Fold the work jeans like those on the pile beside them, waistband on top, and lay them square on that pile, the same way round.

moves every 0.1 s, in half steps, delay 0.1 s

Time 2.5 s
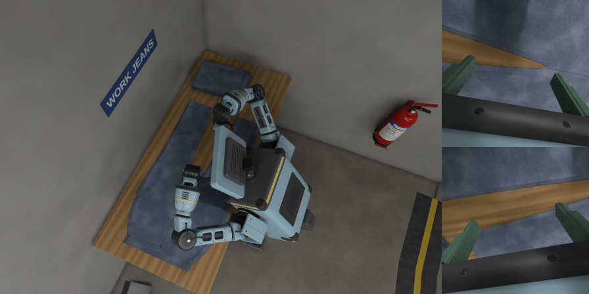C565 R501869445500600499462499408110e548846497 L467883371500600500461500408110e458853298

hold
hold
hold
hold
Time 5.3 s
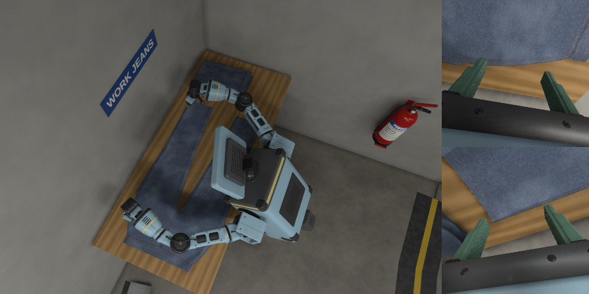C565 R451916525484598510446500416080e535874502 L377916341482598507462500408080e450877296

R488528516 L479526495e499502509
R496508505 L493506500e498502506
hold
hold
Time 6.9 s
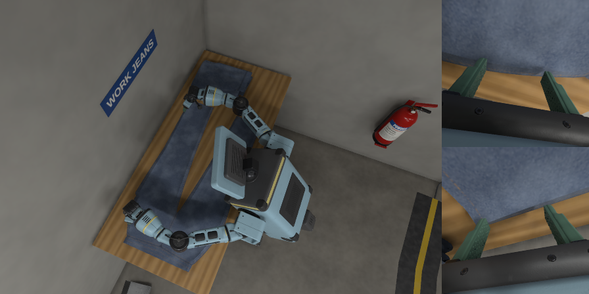C565 R442933532473595516449500414080e531884501 L369934342474596505482500402080e449885298

R500502500 L500502500
R500506500 L500508500
R500510500 L500512500
R500512500 L500512500
R500512500 L500510500
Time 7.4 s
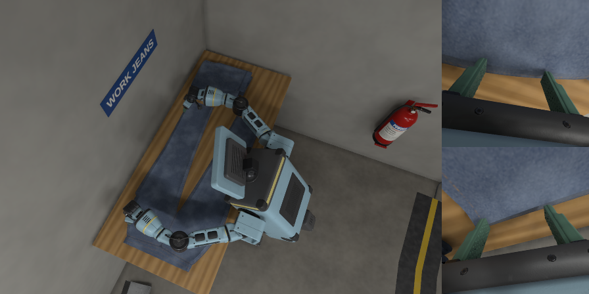C565 R442935532473595516449500414080e531885501 L369935342474596505481500402080e449886298

R500512500 L500510500
R500512500 L500512500
R500512500 L500512500
R500500500 L500500500
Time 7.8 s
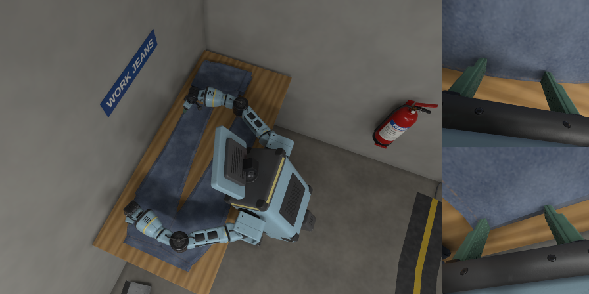C565 R442937532473595516449500414080e531886501 L369937342474596505482500402080e449887298

hold
hold
hold
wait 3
R505502496 L500502500
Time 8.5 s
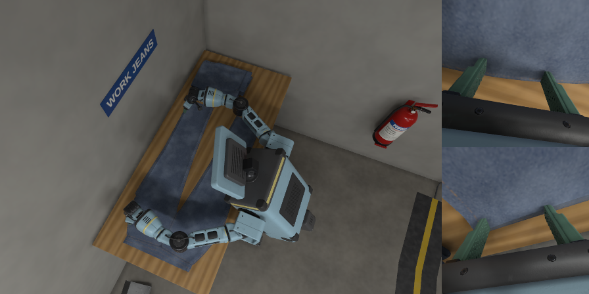C565 R442937532473595516449500414080e531886501 L369937342474596505482500402080e449887298

R509504494 L500504500
R510506497
R504506501 L500506500
R500508500
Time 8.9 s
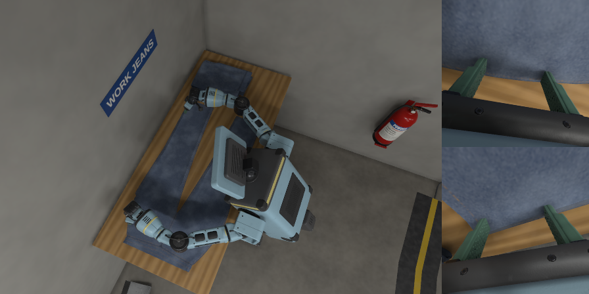C565 R443938531473595516449500414080e533886503 L369937342474596505481500402080e449887298

R497508500 L500506500
R497506500 L500508500
R497506500
R497506500
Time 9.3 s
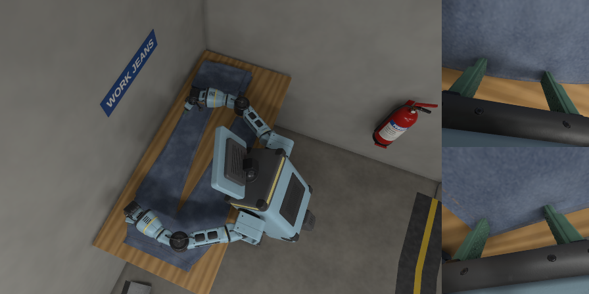C565 R443939531473595516449500414080e533887503 L369937342474596505482500402080e449887298

R496508502
hold
hold
hold
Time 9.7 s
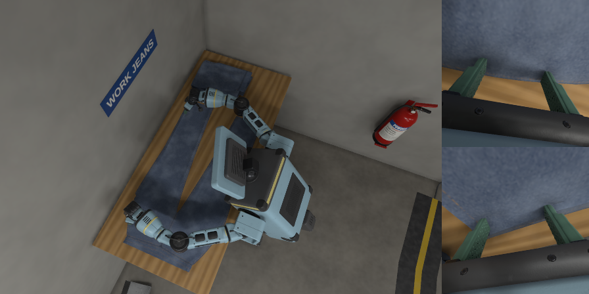C565 R443940531473595516449500414080e532887502 L369937342474596506482501402080e449887298

R499508502500500500490 L500508500498500499490
R498508499500500500490 L499510502498500499490
R498508499501500498490 L500508503498500499490
R498508499 L499508502498500499492
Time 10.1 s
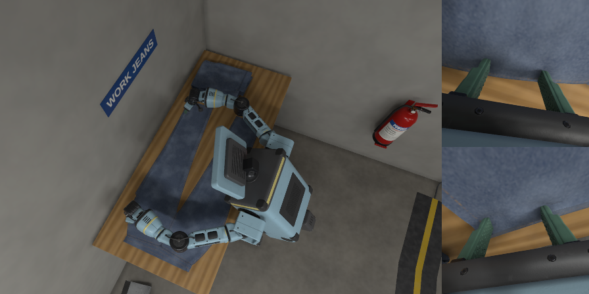C565 R443940531472595515449499414064e532887503 L369937343474596506481501402069e449887298

R498508499500502500490 L499510502498500499490
R497508498 L499508502497500500490
R498508499501500498493 L499508502497500500490
L499510502498500499492
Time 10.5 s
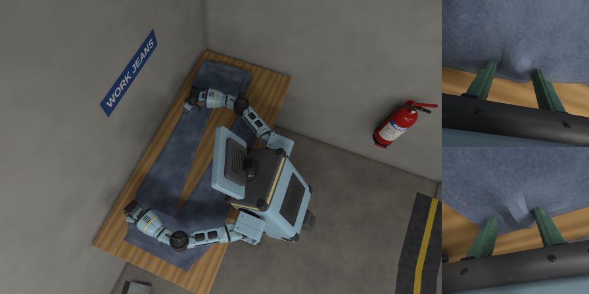C565 R442940530472595516449499414048e532887502 L370937343474596505481500402051e448887299

R498508499498500499490 L499510502498500499490
R497510498498500499490 L499508502
R498508499501500498492 L499508502498500499490
R498508499 L499510502
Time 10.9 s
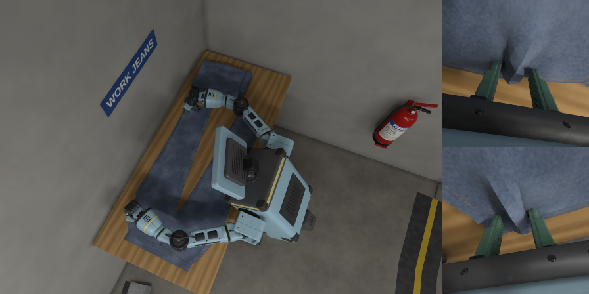C565 R442940529472595515449499414032e531887502 L370937344474596505481500402035e448887300

R500510500500502500491 L498510499497500500490
R498510499 L500510500499500502490
R499510502500500497490 L498510499498498499490
R498508499500500497490 L498510499498500499490
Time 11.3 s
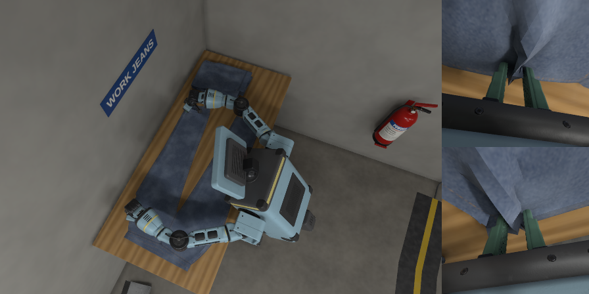C565 R441940528472595515449499414018e532887502 L370937345474596506481501402018e448887300

R500510503501502498492 L497510498497500500492
R499510502501500498492 L497510498
R499510502501500498493 L497510498497498500495
R499508504 L498510499498500499495
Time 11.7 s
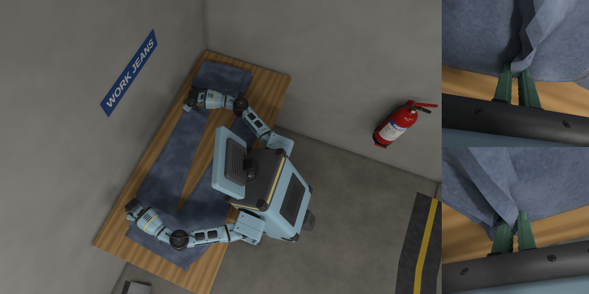C565 R440940527472595515449499414008e531887502 L370937346474596506481501402009e448887300

R500510503
L497510498
hold
R501508506
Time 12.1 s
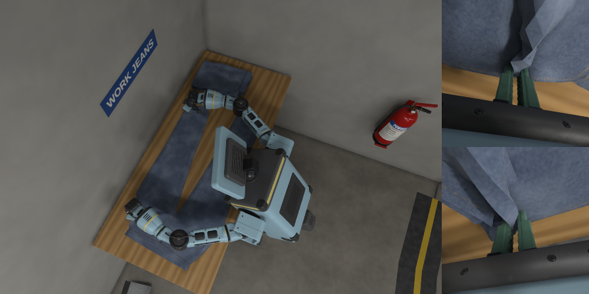C565 R440940527472595515449499414008e531887502 L370937346475597506481501402008e448887301

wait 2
R503494502 L501496496499500502500
R506478502 L501480496498502503500
R509464501503502500500 L504468495498504503500
R512458501 L506460495498504503500
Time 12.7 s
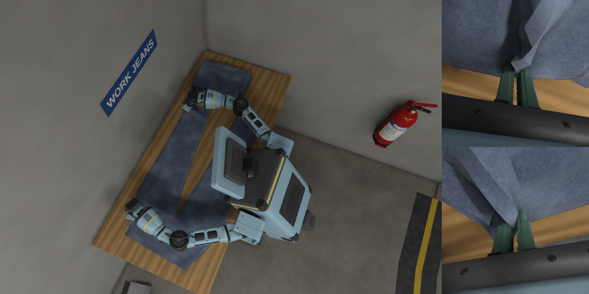C565 R441938526473595515449499414007e531886502 L371935346474596506480500402007e448887300

R514454501 L509456491499504504500
R516452499503500500500 L511454491499506504500
R517450497 L513452489499506504500
R520448497503500502500 L514450491499504504500
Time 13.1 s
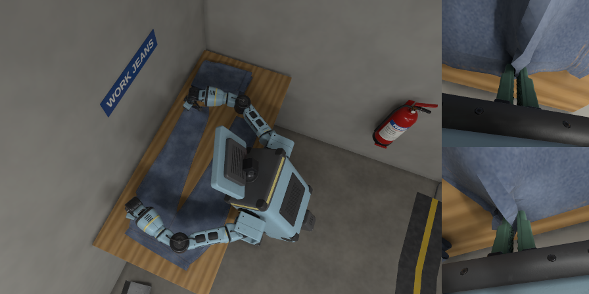C565 R443928525473595516449500414007e534882503 L373926346472596507476500403006e449883296

R526446494503498502500 L518448488501504506500
R530446492503496502500 L524446488501506506500e513476465
R536446491503498502500 L527446483501504506500e516474465
R537448490503498502500 L530448482501504506500
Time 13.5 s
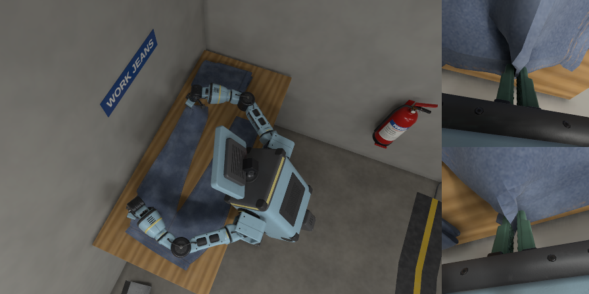C565 R448917523470594517451500413007e540877506 L377916344468595509472499404006e452879290

R540450489503496502500 L531454481501506506500
R541454488502496504500 L531456481501506506500
R542460486502498504500 L534460480501504506500
R541464488503498502500 L536462481501504506500
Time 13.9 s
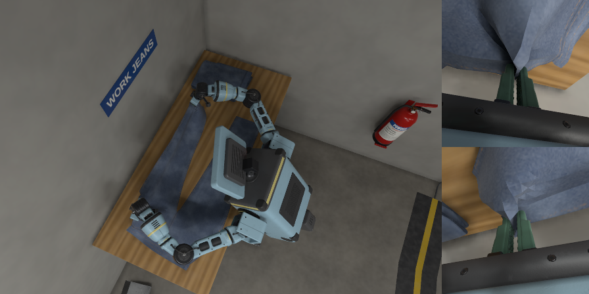C565 R456907520467593517454500411007e549874509 L384906341465593511468499405006e455876282

R542470486503496502500 L536468481502504504500
R542472486 L534472480500506503500
R541476488500498503500 L534474480500504503490
R539478487502498504500e541494508 L534476480499504504500
